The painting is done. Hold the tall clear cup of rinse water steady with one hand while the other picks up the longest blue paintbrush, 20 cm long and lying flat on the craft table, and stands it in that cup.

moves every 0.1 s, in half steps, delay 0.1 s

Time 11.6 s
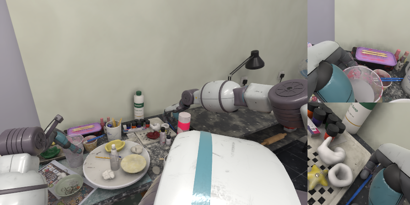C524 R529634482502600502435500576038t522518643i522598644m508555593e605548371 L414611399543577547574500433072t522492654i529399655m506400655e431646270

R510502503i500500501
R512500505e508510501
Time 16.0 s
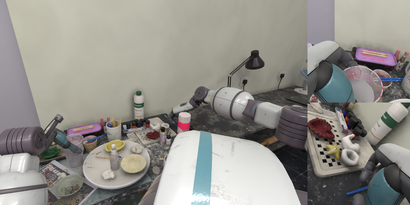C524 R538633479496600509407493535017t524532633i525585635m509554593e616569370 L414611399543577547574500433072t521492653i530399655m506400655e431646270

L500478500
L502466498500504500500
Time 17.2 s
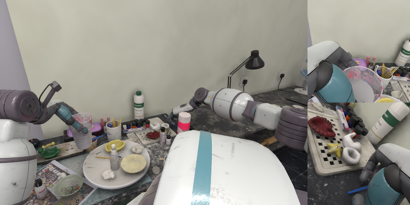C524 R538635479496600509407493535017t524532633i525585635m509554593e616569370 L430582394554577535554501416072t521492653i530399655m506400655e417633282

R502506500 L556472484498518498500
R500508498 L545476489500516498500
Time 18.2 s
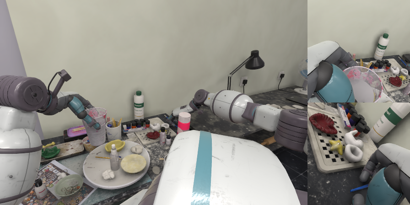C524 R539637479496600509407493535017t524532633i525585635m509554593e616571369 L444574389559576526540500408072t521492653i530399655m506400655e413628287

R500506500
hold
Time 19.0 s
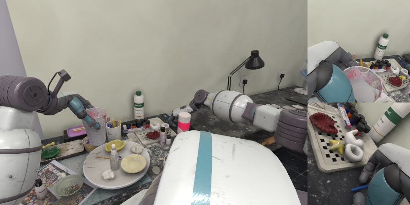C524 R539638479496600509407494535012t524535632i526580635m509554593e616571369 L444574389559576526540500408072t521492653i530399655m506400655e413628287

hold
Rt500502500i500495500
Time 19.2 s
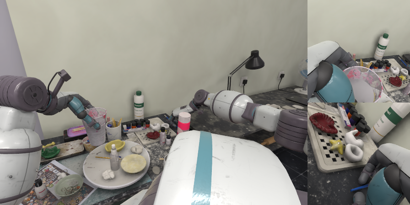C524 R539637479496600509407494535009t524536633i526577635m509554593e616571369 L444574389559576526540500408072t521492653i530399655m506400655e413628287

Rt500503500i500495500
hold
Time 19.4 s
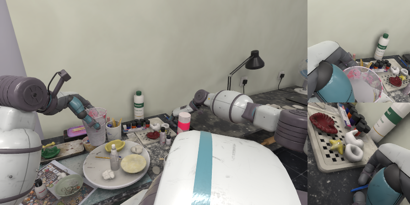C524 R539638479496600509407494535007t524537633i527575635m509554593e616571369 L444574389559576526540500408072t521492653i530399655m506400655e413628287

Rt500503500i500495500
Rt500504500i500495500
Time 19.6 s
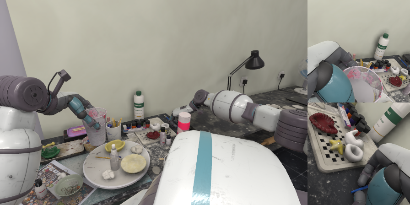C524 R539638479496600509407493535004t524539633i527572635m509554593e616571369 L444574389559576526540500408072t521492653i530399655m506400655e413628287

hold
Rt500504500i500496500
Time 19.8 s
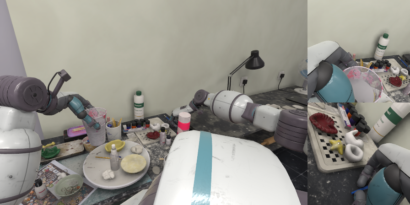C524 R539638479496600509407493535000t524541633i527569635m509554593e616571369 L444574389559576526540500408072t521492653i530399655m506400655e413628287

Rt500504500i500496500
Rt500504500
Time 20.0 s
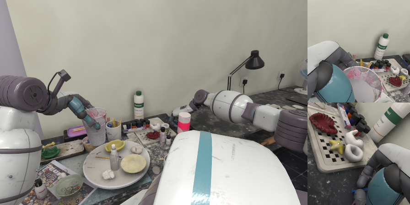C524 R538638479496600509407493535000t524543633i528567635m509554593e616571369 L444574389559576526540500408072t521492653i530399655m506400655e413628287

Rt500504500
Rt501500500i500499500
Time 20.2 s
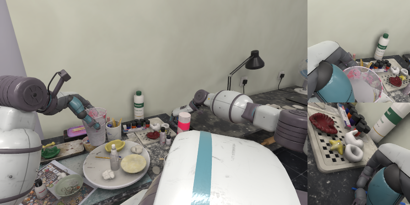C524 R538638479496600509407493535000t524545633i528566635m509554593e616571369 L444574389559576526540500408072t521492653i530399655m506400655e413628287

Rt501501499i501498499m500500497
Rm500499496
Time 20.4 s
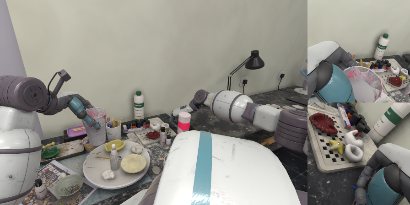C524 R538637479496600509407493535000t524546633i528566635m509554593e616571369 L444574389559576526540500408072t521492653i530399655m506400655e413628287

Rt500503499i500497499
Rm500500496
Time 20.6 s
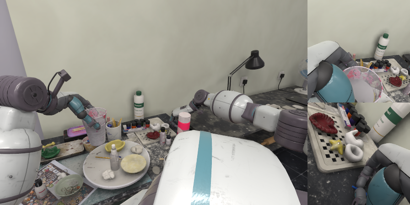C524 R539638479496600509407493535000t524546633i528565634m509554590e616571369 L444574389559576526540500408072t521492653i530399655m506400655e413628287

Rm500500496
Rm500500496
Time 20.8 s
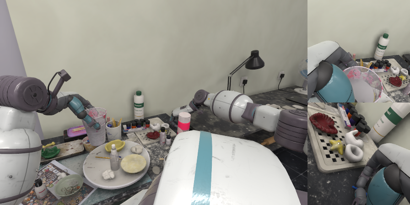C524 R539638479496600509407493535000t524546633i528565635m509554588e616571369 L444574389559576526540500408072t521492653i530399655m506400655e413628287

R502502500m500500496
R502498500m500500496
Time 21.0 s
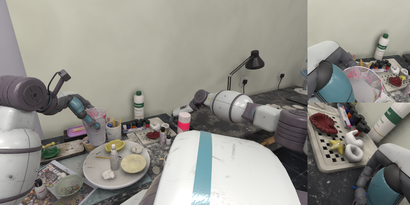C524 R539638479496600509407493535000t524546633i528565635m509554585e616571369 L444574389559576526540500408072t521492653i530399655m506400655e413628287

R502492500
R500486500t501503499i501497499m500501497
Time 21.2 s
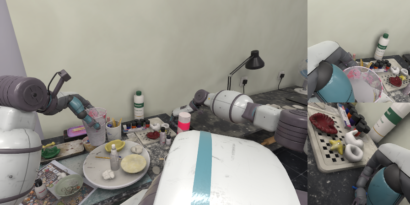C524 R539637479496600509407493535000t524546633i528565635m509554583e616571369 L444574389559576526540500408072t521492653i530399655m506400655e413628287

R500480500
R500474500
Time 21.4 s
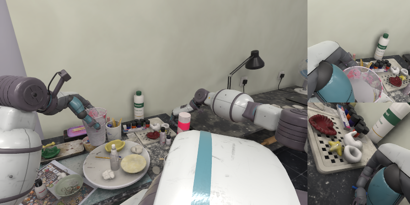C524 R539636479496600509407493535000t524546633i528565635m509554581e616570370 L444574389559576526540500408072t521492653i530399655m506400655e413628287

R500464500
R500452500
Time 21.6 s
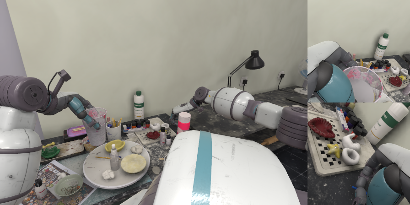C524 R539633479496600509407493535000t524546633i528565636m509555581e617569370 L444574389559576526540500408072t521492653i530399655m506400655e413628287

R500454500t500503499i500496498
R498464500
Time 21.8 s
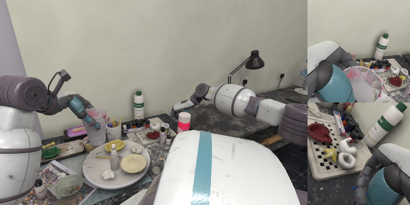C524 R539627479496600509407493535000t524546633i528565636m509555581e618566370 L444574389559576526540500408072t521492653i530399655m506400655e413628287

R500478500
R500490500
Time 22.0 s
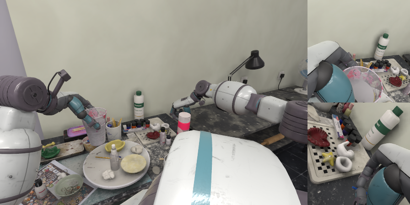C524 R539624479496600509407493535000t524546633i528565636m509555581e618564370 L444574389559576526540500408072t521492653i530399655m506400655e413628287

hold
hold
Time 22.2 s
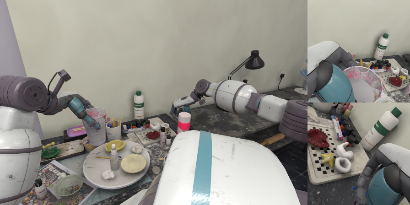C524 R539623479496600509407493535000t524546633i528565636m509555581e619563370 L444574389559576526540500408072t521492653i530399655m506400655e413628287

hold
R498488496500500502500
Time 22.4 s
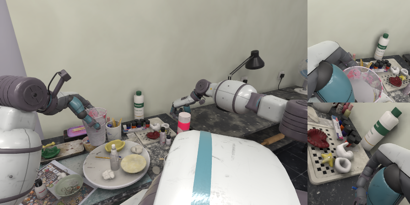C524 R539623479496600509407493535000t524546633i528565636m509555581e618563370 L444574389559576526540500408072t521492653i530399655m506400655e413628287

R495474491499498506500
R487452487499498508500 L500498500
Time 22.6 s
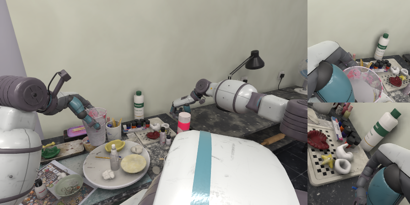C524 R538621479495599509407492535000t524546633i528565636m509555581e619563370 L444574389559576526540500408072t521492653i530399655m506400655e413628287

R480436478497498510500
R473420469495496512500
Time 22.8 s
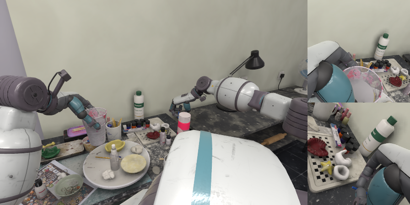C524 R536615477492599508407489534000t524546633i528565636m509555581e621561370 L444574389559576526540500408072t521492653i530399655m506400655e413628287

R468412460493494513500
R466410458490496515500
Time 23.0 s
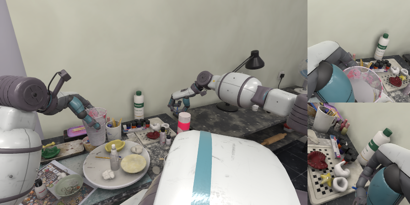C524 R533607473487599506407486533000t524546633i528565636m509555581e624558370 L444574389559576526540500408072t521492653i530399655m506400655e413628287

R463412454488496515500
R459416452486496515500
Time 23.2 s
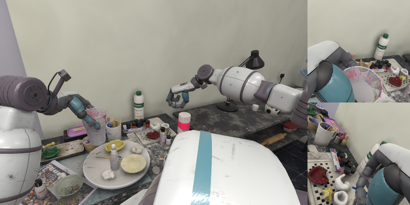C524 R529597468482598503407482532000t524546633i528565636m509555581e626554370 L444574389559576526540500408072t521492653i530399655m506400655e413628287

R457416449484496514500e504460498
R457422447483496512500e500454498
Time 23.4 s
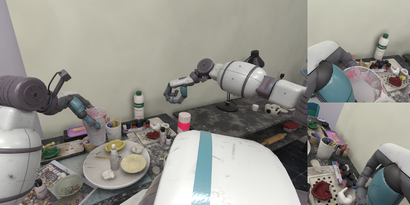C524 R524587463477597498408479532000t524546633i528565636m509555581e627551369 L444574389559576526540500408072t521492653i530399655m506400655e413628287

R457422447483496512500e498456496
R455426445480496514500e498456496 Le504502504
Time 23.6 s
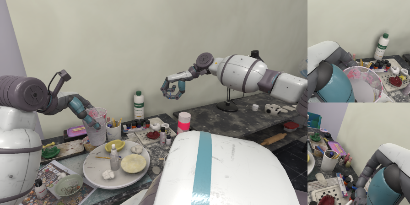C524 R519579457472596491408476532000t524546633i528565636m509555581e628546369 L444574389559576526540500408072t521492653i530399655m506400655e413628287

R454424443480498514500e496460498
R452430441478498514500e494462497
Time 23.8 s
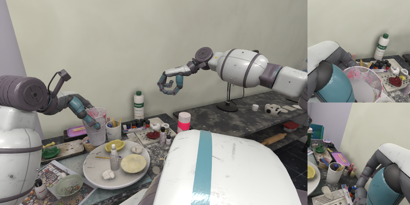C524 R513570451468593484409474532000t524546633i528565636m509555581e627541369 L444574389559576526540500408072t521492653i530399655m506400655e413628287

R452430441476496514500e488462497
R450432441476496514500e488474497
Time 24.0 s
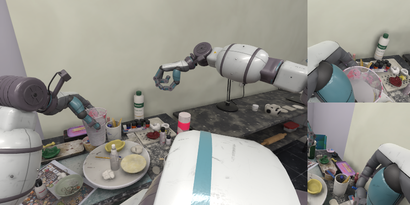C524 R508562444463590477410472534000t524546633i528565636m509555581e627536368 L444574389559576526540500408072t521492653i530399655m506400655e414629287

R448434438474498515500e490470495 Le500500502
R448440438472498515500e488476497
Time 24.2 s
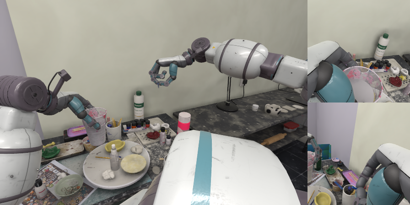C524 R502555437459586469411470535000t524546633i528565636m509555581e625533368 L444574389559576526540500408072t521492653i530399655m506400655e414629287

R448438436472498515500e490472495
R446446434470500515500e492480497
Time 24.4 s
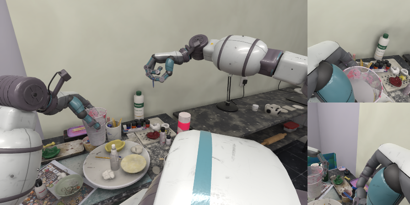C524 R496547430455580460413469538000t524546633i528565636m509555581e624529367 L444574389559576526540500408072t521492653i530399655m506400655e414629288

R444446434470500515500e492478495
R443450434468498517500e488484497
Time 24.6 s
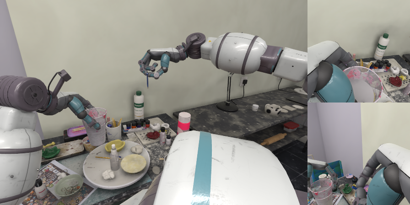C524 R489541422450572451414469541000t524546633i528565636m509555581e624526367 L444574389559576526540500408072t521492653i530399655m506400655e414629288

R443450432468498517500e490482495
R443456430466500517500e492494499
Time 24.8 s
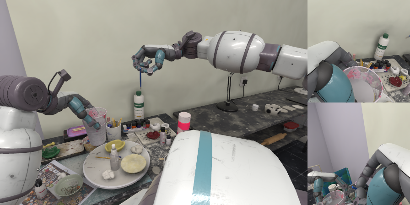C524 R483535414447563443416468544000t524546633i528565636m509555581e622524366 L444574389559576526540500408072t521492653i530399655m506400655e414629288

R441460428464500518500e492502501
R439464425464500520500e490506503
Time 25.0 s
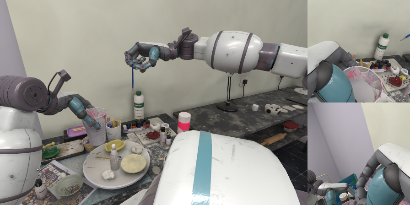C524 R476529406443552436418469548000t524546633i528565636m509555581e621523366 L444574389559576526540500408072t521492653i530399655m506400655e414629288

R437468425464500520500t501502500i501496497e488508503
R438472423462500522500e487518505
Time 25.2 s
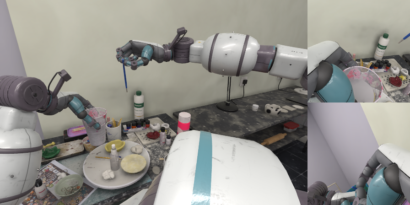C524 R469525398440538430420470552000t524546633i528564636m509555581e620523366 L444574389559576526540500408072t521492653i530399655m506400655e414629288

R438478423462502522500e483534510
R445484432464502520500e481542512 Le500498498
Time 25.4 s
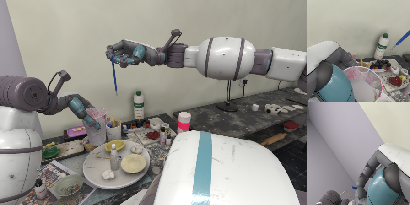C524 R462521389438523425422471556000t524546633i528564636m509555581e618524367 L444574389559576526540500408072t521492653i530399655m506400655e414629288

R454488441470500517500e479540510 Le498498500
R466494458479500512500e481532508
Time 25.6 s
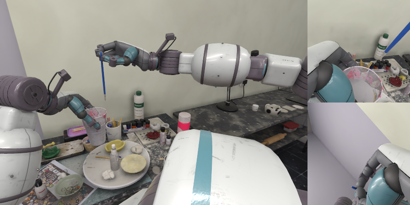C524 R456519382436509424425473560000t524546633i528564636m509555581e616528368 L444574389559576526540500408072t521492653i530399655m506400655e414629287

R479496474485500509500e489526505
R489498487e494518503
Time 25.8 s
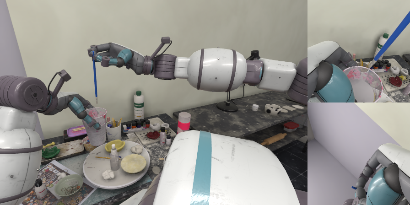C524 R453518378436501423426475562000t524546633i528564636m509555581e614531369 L444574389559576526540500408072t521492653i530399655m506400655e414629287

hold
hold
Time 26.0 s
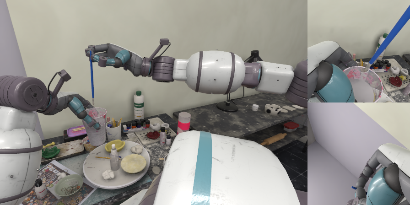C524 R452518377436498423426475562000t524546633i528564636m509555581e613533369 L444574389559576526540500408072t521492653i530399655m506400655e413629287

hold
R502508500500500502500
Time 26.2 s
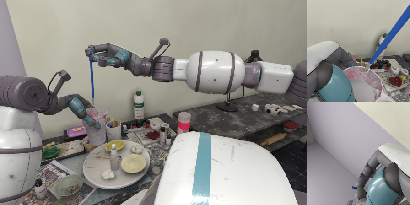C524 R452518378436499423426475562000t524546633i528564636m509555581e613533369 L444574389559576526540500408072t521492653i530399655m506400655e413629288

R500520502500500504500
R499538506500500504500
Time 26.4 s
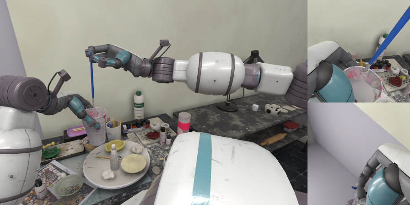C524 R452519377436498423426474562000t524546633i528564636m509555581e613534369 L444574389559576526540500408072t521492653i530399655m506400655e413629288

R499552508500498504500
R497564506500498504500
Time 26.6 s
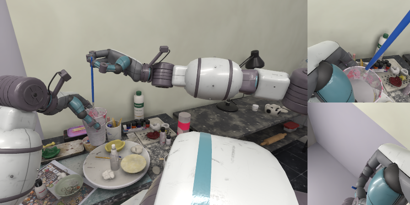C524 R452524378436497423426473562000t524546633i528564636m509555581e613538370 L444574389559576526540500408072t521492653i530399655m506400655e413629288

R495572506
R498578504
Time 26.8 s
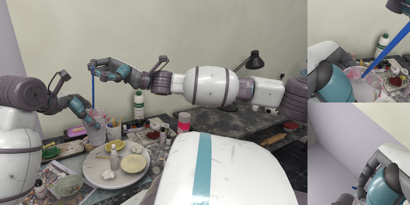C524 R451531379437496423426472562000t524546633i528564636m509555581e612545371 L444574389559576526540500408072t521492653i530399655m506400655e413629288

R498578504
R496570504
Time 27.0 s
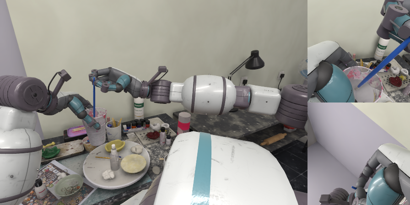C524 R451540380437496423426472562000t524546633i528564636m509555581e611551371 L444574389559576526540500408072t521492653i530399655m506400655e413629288

R496560504
R498548502
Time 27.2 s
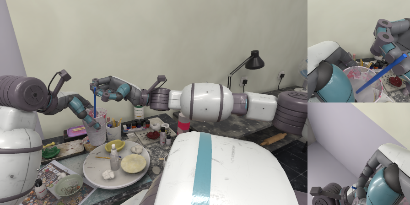C524 R450547380437496423426472562000t524546633i528564636m509555581e611556371 L444574389559576526540500408072t521492653i530399655m506400655e413629288

R500536502
R500522502
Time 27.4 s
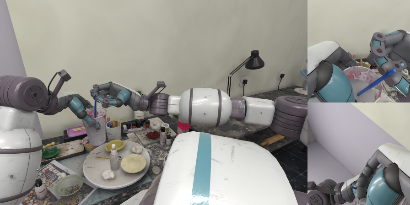C524 R450552380437496423426472562000t524546633i528564636m509555581e610560371 L444574389559576526540500408072t521492653i530399655m506400655e413629288

R500514500
hold
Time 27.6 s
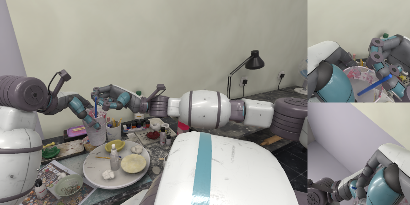C524 R450554381437496423426472562000t524546633i528564636m509555581e610562371 L444574389559576526540500408072t521492653i530399655m506400655e413629288

hold
hold
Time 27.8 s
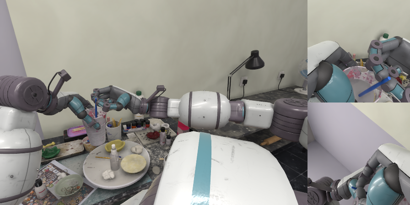C524 R450555381437496423426472562000t524546633i528564636m509555581e610562371 L444574389559576526540500408072t521492653i530399655m506400655e413629288

R500500500
hold
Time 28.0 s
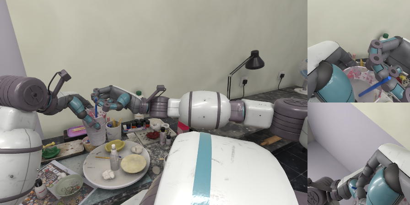C524 R450555381437496423426472562000t524546633i528564636m509555581e610562371 L444574389559576526540500408072t521492653i530399655m506400655e413629288

Rt500501500i500499499
Rt500499500i500501500
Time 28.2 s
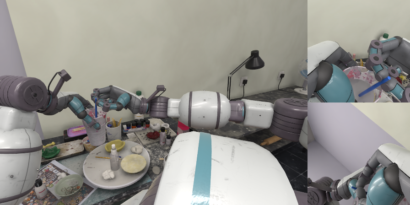C524 R450555381437496423426472562000t524546633i528564636m509555581e610562371 L444574389559576526540500408072t521492653i530399655m506400655e413629288

hold
Rt500498500i500501500
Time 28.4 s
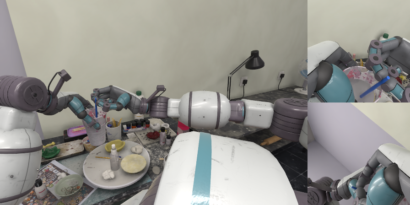C524 R450555381437496423426472562000t524546633i528565636m509555581e610562371 L444574389559576526540500408072t521492653i530399655m506400655e413629288

Rt500497500i499504500m500500503
Rt500494500i499509500m500499507
